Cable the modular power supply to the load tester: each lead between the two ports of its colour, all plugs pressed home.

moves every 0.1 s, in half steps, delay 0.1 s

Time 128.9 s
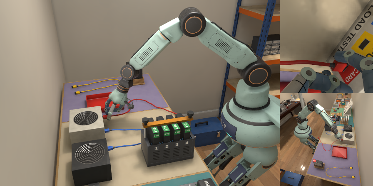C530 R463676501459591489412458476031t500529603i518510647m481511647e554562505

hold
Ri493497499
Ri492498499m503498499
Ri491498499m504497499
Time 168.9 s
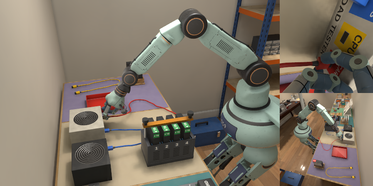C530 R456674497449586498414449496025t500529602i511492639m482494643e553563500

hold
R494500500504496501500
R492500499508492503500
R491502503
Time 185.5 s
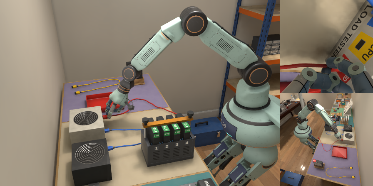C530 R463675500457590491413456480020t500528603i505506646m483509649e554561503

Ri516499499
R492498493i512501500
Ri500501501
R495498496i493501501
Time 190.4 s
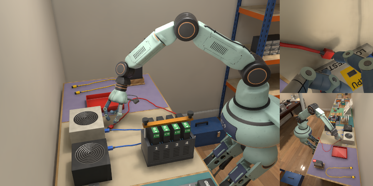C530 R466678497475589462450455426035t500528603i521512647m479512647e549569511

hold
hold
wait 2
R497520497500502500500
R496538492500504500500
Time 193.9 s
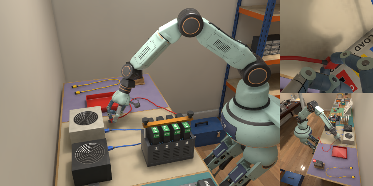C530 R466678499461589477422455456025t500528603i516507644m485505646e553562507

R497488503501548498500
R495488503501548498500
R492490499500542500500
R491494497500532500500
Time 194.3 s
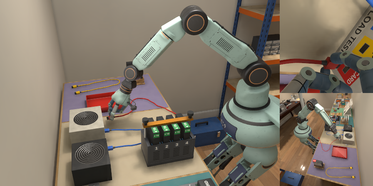C530 R465675500457590492412456484025t500528603i516507644m485507646e555560503

R485494495500520500500
R479496495
R484498497
hold
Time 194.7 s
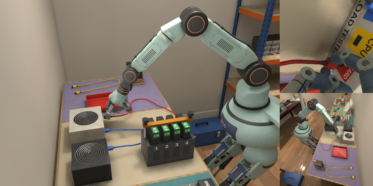C530 R461675499456590496410456492025t500528603i516507644m485507646e554561502

hold
hold
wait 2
R501500498507498498500
R501500498516496497500
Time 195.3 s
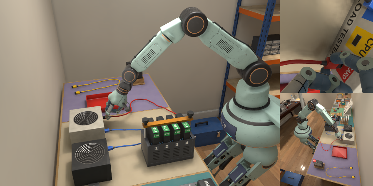C530 R461675499456590497410456492025t500528603i516507644m485507646e554561501

R499500497516496497500
R496498499511498497500
R496498499
hold
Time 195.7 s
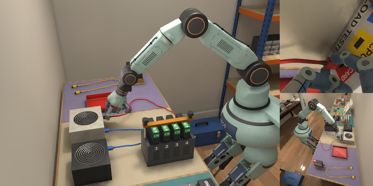C530 R461674499458591505410459485025t500528603i516507644m485507646e554562499

hold
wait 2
R497502501
R495502503
R494502500
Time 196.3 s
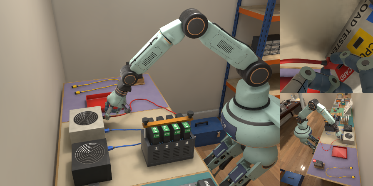C530 R461675499458591505410459485025t500528603i516507644m485507646e553563499

R494500498
R494500498499500502500
R494500500
R494500500499500502500
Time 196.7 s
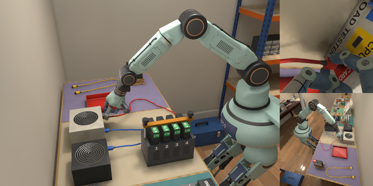C530 R460675499458590504410459486025t500528603i516506644m485506646e553563499

R496500499
hold
hold
Ri491499501m511498499
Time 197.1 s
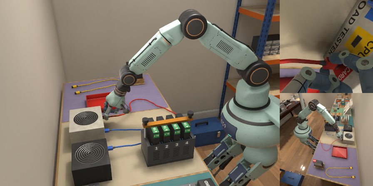C530 R459675499457590504410458486024t500528603i516505643m484505646e553563499

Ri485495493m517494491
hold
Ri485497492
Ri485500493m516498491
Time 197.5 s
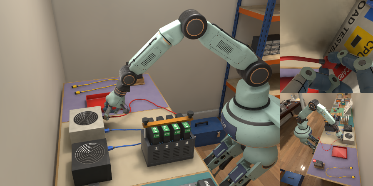C530 R459675499457590504410458486023t500528603i515501644m485502645e553563499

Rm516499492
hold
hold
hold
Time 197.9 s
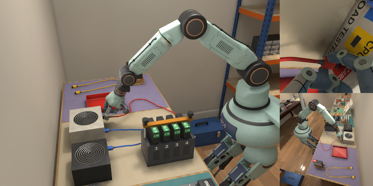C530 R459675499457590504410458486023t500528603i515502644m485502645e553563499

R506500502501500498500
R509500503
R508500503501500498500
hold
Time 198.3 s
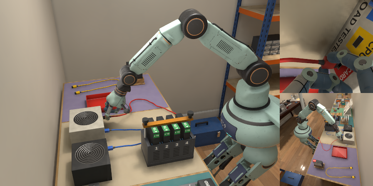C530 R460675499458591505410459485023t500528603i515502644m485503645e553563499

hold
hold
R494498498
R491496497
R491498497
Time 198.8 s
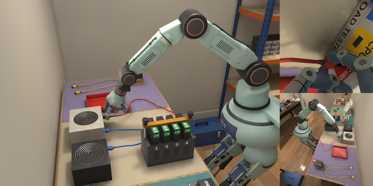C530 R459674499458591505410459485023t500528603i515502644m485503645e553563499

R492500497
R492500497499500502500
R492500497
R494500500499500502500
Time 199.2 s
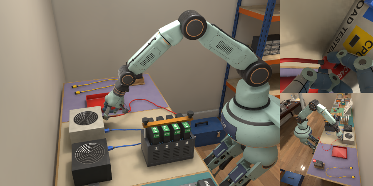C530 R458674499458591504410459485023t500528603i515501643m485501644e553564499

hold
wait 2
R496500499t500500498i483498492m518497491
Rt500500499i482498491m518497490
hold
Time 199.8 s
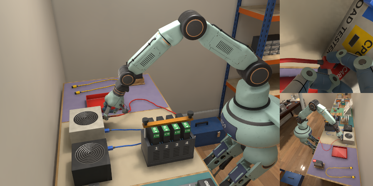C530 R458674499457590504410458485023t500528601i515500643m485500644e553564499

Rt500500501
Rm518499491
hold
Rt500500499
hold
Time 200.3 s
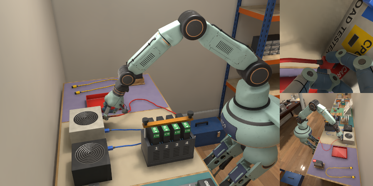C530 R458674499457590504410458485023t500528601i515499642m485500643e552564499

hold
R496500499494500506500t500500501
R494500500490500511500
R493500502
hold
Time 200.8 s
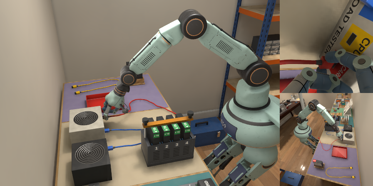C530 R457674499453588500412453487023t500528602i515497642m485499643e553563500

Ri482502493
Rm518501492
hold
Ri483502497m516501497
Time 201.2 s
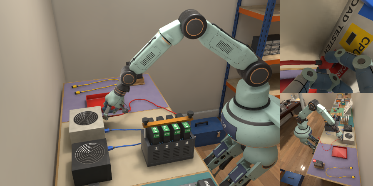C530 R457674499453588500412453487023t500528602i515497642m485499643e553563500

Ri475497485m524496486
hold
Rm525496484
R498502499i476500486m525498485
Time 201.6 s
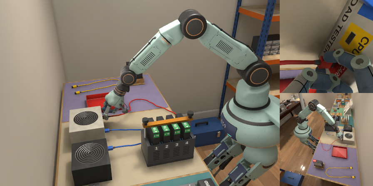C530 R457674499453588500412453487023t500528602i514495641m485497643e553563500

hold
hold
hold
hold
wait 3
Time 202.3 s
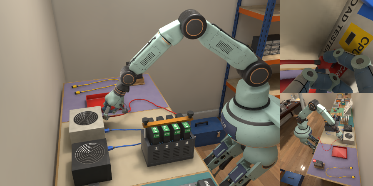C530 R457674498453588500413453487023t500528602i514495641m485497642e553563500

R496500499495502503500
R492500497491506503500
R490500499
R490500499497502501500
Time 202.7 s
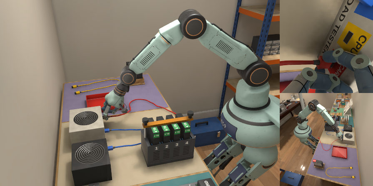C530 R456674498452588498413452492024t500528602i514493640m485495642e553564501

R489500501499500502500
R490500505
hold
hold
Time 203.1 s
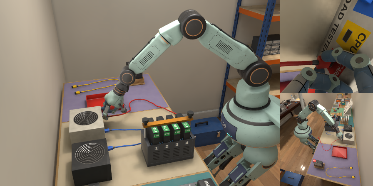C530 R456674499451587497413451492025t500528602i515491640m485495641e552564501

R496502494
R496502486
hold
hold
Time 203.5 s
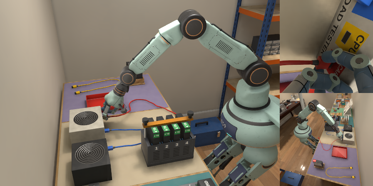C530 R456674497451587497413451492024t500528602i513493640m484493641e553564501

R494500500
R494500504
R494500504
hold
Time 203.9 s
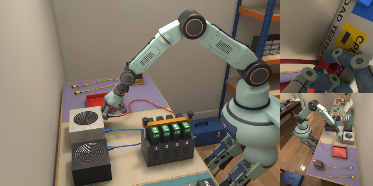C530 R456674498451587497413451492024t500528602i514493640m484493641e553564501

hold
Ri483505497m518506498
Ri475501485m527500484
Rm527500484
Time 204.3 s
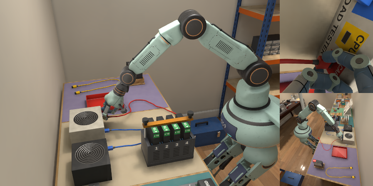C530 R456674498451587497413451492024t500528602i514493641m484494642e553564501

Ri475501485m527500484
Rm525501486
hold
hold
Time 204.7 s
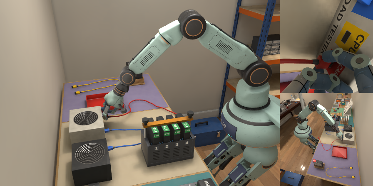C530 R456674498451587497413451492024t500528602i514493640m485493640e553564501

hold
hold
R491502501501492503500
R487502502501486503500
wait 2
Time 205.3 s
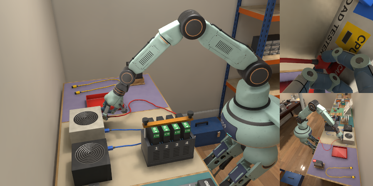C530 R455674498451587495414451487025t500528602i515491639m485492639e552564502

hold
hold
hold
Ri477504491m523504491
Ri473502484m526502486
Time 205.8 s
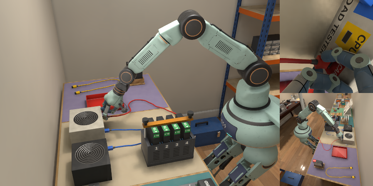C530 R455674498451587494414451486025t500528602i515491639m485492639e552564502

hold
hold
hold
hold
hold
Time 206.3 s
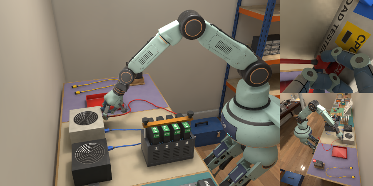C530 R455674498451587494414451486026t500528602i515491639m485491639e552564502

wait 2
R490500499
R487500500501500503500
R487502502
R487502506
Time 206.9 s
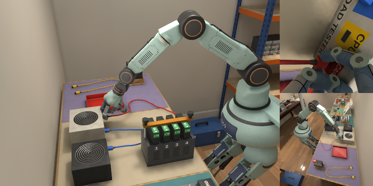C530 R454674498450587495414450486027t500528602i515489638m485490638e552565502

hold
hold
R492502499t500500499
R492502497t500498495
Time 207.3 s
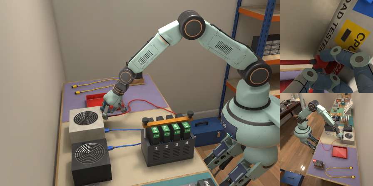C530 R454674498450587495415450486027t500528602i515489638m486490638e552565502

R491502497t500497495
Rt500499499
Rt500501503
Rt500502504
R492504499
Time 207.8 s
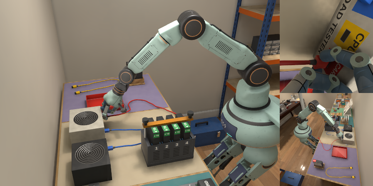C530 R454674498450587495415450486027t500528601i515489637m486490638e552565502

R490504499499500502500
R488506498
R489504503
R488504504t500499498
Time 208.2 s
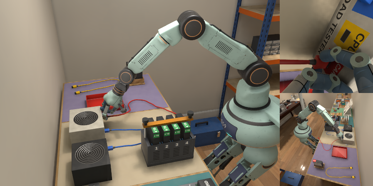C530 R454674498450586494415449486027t500528601i515488637m486490638e552565502

R488504504t500497496
Rt500496497
R490504499t500500499
R491504497t500502503
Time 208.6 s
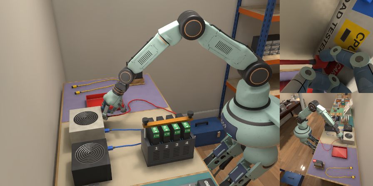C530 R454674498450586494415450487025t500525598i515488637m486489638e552565502

R491504497t500503504
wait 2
Rt500501502i474505488
Rt500500501i473505486m526504485
Rt500498495
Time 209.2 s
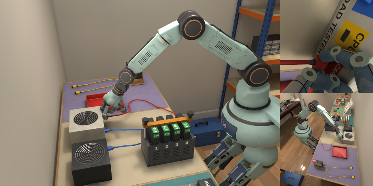C530 R454674498450586494415449487027t500529601i515488637m486489638e552565502

Rt500495498
Rt500495498
Rt500500501m527504486
Rt500503503
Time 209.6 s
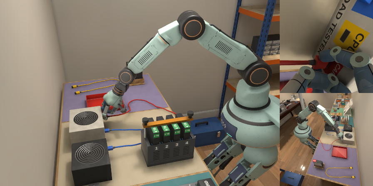C530 R454674498450586494415449487027t500527601i515488637m485489637e552565502

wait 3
R488506498t500501502
R484506497t500501501
R485506493t500499496
R487506489t500497495
